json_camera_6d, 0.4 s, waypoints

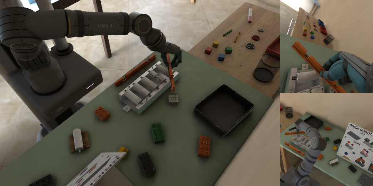R 111 -107 794, 5 60 80, 100 -5 -2, 4, tips 13 30 104, 17 46 105, 4 47 106. Base. Camera 658, -5 -60 -80
{"arm": {"position": [0.111, -0.107, 0.794], "rotation": [-0.030, -0.795, 0.606, 0.998, -0.053, -0.020], "gripper": 0.004, "thumb": [0.013, 0.030, 0.104], "index": [0.017, 0.046, 0.105], "middle": [0.004, 0.047, 0.106]}, "base": [0.000, 0.000, 0.000]}

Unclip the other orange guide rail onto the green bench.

{"arm": {"position": [0.131, -0.136, 0.811], "rotation": [-0.369, -0.729, 0.576, 0.928, -0.321, 0.189], "gripper": 0.000, "thumb": [0.013, 0.041, 0.100], "index": [0.017, 0.039, 0.103], "middle": [0.004, 0.043, 0.104]}, "base": [0.000, 0.000, 0.000]}
